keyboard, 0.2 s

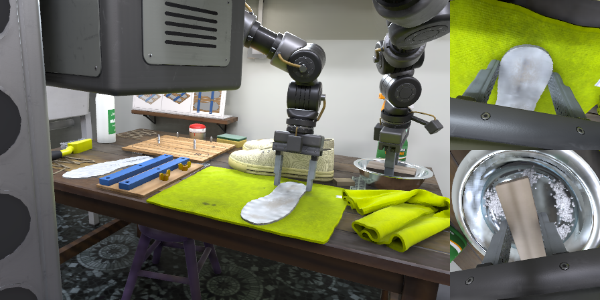R 430 243 867, 14 97 20, -56 24 -79, 36. L 173 273 811, -8 98 -16, 90 0 -43, 66. Base. Camera 291, 1 24 97, 100 -4 0

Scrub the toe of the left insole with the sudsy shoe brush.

R> f2 k1 q5 l1 x36 L> f1 x10
